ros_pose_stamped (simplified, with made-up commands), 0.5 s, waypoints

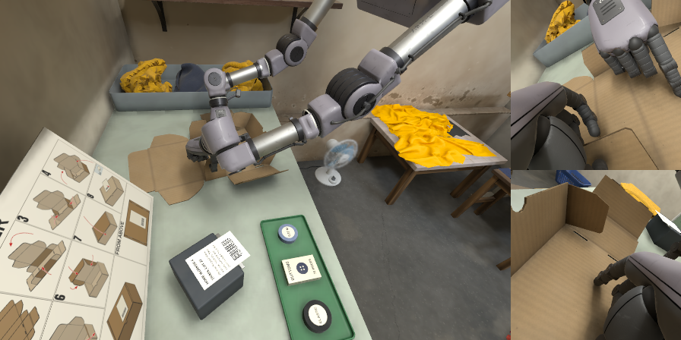R 501 -59 12, -1 1 -100, 0 100 1, 75, tips 15 -15 121, 26 106 124, 5 44 74, -11 40 66, -27 37 60. L 598 60 43, 2 -4 -100, -31 95 -5, 15, tips 16 -25 109, 22 -65 110, 5 -44 75, -11 -40 66, -27 -38 60. Base. Camera 669 618 566, -28 -66 -70, -94 33 7
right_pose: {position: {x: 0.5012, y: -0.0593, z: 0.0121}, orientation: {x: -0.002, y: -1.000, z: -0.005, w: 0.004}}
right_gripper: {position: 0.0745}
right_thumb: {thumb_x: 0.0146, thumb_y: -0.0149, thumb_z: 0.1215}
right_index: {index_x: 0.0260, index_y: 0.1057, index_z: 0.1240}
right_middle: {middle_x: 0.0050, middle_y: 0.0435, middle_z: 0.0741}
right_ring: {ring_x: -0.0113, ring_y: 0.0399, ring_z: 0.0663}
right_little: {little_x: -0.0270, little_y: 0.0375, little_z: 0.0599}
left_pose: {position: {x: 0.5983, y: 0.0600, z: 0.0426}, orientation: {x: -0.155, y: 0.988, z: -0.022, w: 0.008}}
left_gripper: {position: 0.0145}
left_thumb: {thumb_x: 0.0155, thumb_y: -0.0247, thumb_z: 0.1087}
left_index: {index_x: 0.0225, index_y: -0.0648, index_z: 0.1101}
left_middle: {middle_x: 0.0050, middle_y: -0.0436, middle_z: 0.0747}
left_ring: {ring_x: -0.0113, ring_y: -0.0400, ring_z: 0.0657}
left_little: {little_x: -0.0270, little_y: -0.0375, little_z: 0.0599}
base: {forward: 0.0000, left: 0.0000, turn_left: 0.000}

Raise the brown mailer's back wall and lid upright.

right_pose: {position: {x: 0.4968, y: -0.0615, z: -0.0062}, orientation: {x: 0.002, y: -1.000, z: 0.002, w: 0.002}}
right_gripper: {position: 0.0596}
right_thumb: {thumb_x: 0.0070, thumb_y: -0.0070, thumb_z: 0.1225}
right_index: {index_x: 0.0241, index_y: 0.0909, index_z: 0.1275}
right_middle: {middle_x: 0.0050, middle_y: 0.0440, middle_z: 0.0743}
right_ring: {ring_x: -0.0113, ring_y: 0.0393, ring_z: 0.0659}
right_little: {little_x: -0.0270, little_y: 0.0375, little_z: 0.0601}
left_pose: {position: {x: 0.6014, y: 0.0908, z: 0.0436}, orientation: {x: -0.074, y: 0.997, z: 0.000, w: 0.002}}
left_gripper: {position: 0.0033}
left_thumb: {thumb_x: 0.0156, thumb_y: -0.0313, thumb_z: 0.1078}
left_index: {index_x: 0.0220, index_y: -0.0532, index_z: 0.1092}
left_middle: {middle_x: 0.0050, middle_y: -0.0432, middle_z: 0.0745}
left_ring: {ring_x: -0.0113, ring_y: -0.0393, ring_z: 0.0661}
left_little: {little_x: -0.0270, little_y: -0.0375, little_z: 0.0602}
